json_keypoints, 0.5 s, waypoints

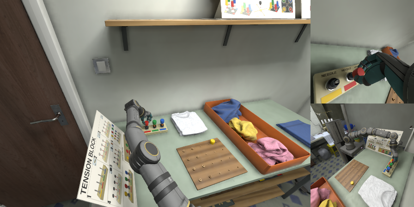R 673 18 893, 0 0 -100, 51 -86 0, 21, tips 12 23 104, 21 56 105, 5 57 105. Base. Camera 26 135 1482, 80 -22 -56, -27 -96 0
{"arm": {"points": [672.7, 18.1, 1012.5, 662.3, 35.5, 892.5, 683.2, 0.7, 892.5], "thumb": [12.4, 23.3, 104.3], "index": [20.7, 55.8, 105.0], "middle": [5.2, 57.0, 104.6]}, "base": [0.0, 0.0, 0.000]}

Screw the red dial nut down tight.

{"arm": {"points": [672.3, 17.8, 1012.5, 652.2, 28.2, 892.5, 692.1, 7.2, 892.5], "thumb": [12.8, 20.5, 104.8], "index": [20.9, 58.5, 105.3], "middle": [5.2, 59.5, 105.2]}, "base": [0.0, 0.1, 0.000]}
